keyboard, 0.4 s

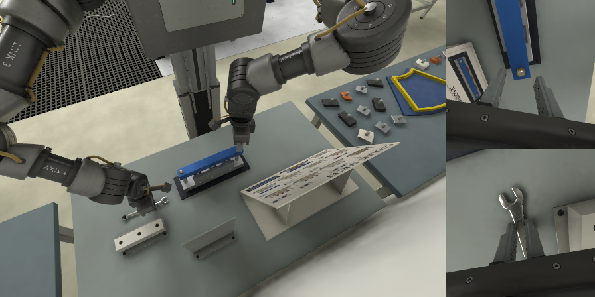R -265 728 213, 0 100 0, 42 0 -91, 14. L 48 590 392, 0 100 0, -4 0 100, 42. Base. Camera 741, -1 85 53, 100 1 0

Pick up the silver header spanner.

R> d4 r51 w3 e2 x14
